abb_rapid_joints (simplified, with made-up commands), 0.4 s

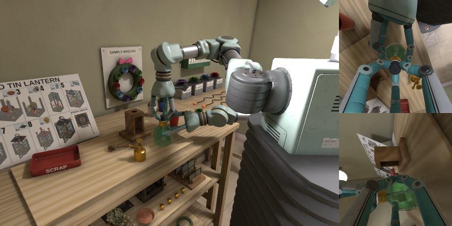R joints 57 -18 -91 78 -147 18 46, 321 438 76, -1 98 -21, -50 -19 -85, 49, tips 0 -8 147, 9 3 147, -69 39 148. L joints 103 -9 88 130 47 102 74, 283 445 136, 0 0 -100, -68 -74 0, 21, tips 0 18 146, 18 -10 146, -15 -8 147. Torso joints 349. Base. Camera -471 429 450, 93 -1 -37, 0 -100 2
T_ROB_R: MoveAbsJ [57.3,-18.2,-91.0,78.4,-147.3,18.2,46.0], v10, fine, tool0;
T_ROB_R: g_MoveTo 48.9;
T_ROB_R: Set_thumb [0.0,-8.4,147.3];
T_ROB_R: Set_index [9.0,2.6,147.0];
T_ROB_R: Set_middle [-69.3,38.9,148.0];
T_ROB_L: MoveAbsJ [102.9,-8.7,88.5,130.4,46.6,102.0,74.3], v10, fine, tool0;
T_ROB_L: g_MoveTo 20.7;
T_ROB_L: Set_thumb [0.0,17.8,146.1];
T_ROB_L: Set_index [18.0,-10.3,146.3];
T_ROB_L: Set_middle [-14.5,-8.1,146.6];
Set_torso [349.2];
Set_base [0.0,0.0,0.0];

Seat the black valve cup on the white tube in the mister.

T_ROB_R: MoveAbsJ [57.3,-18.3,-91.0,78.3,-147.2,18.1,46.0], v10, fine, tool0;
T_ROB_R: g_MoveTo 33.8;
T_ROB_R: Set_thumb [0.0,-7.7,147.0];
T_ROB_R: Set_index [-4.3,8.2,142.2];
T_ROB_R: Set_middle [-52.0,30.3,152.9];
T_ROB_L: MoveAbsJ [103.0,-8.6,88.7,130.3,46.8,101.8,73.5], v10, fine, tool0;
T_ROB_L: g_MoveTo 20.0;
T_ROB_L: Set_thumb [0.0,18.9,146.1];
T_ROB_L: Set_index [19.1,-10.2,146.3];
T_ROB_L: Set_middle [-15.5,-8.2,146.6];
Set_base [0.1,0.0,0.0];
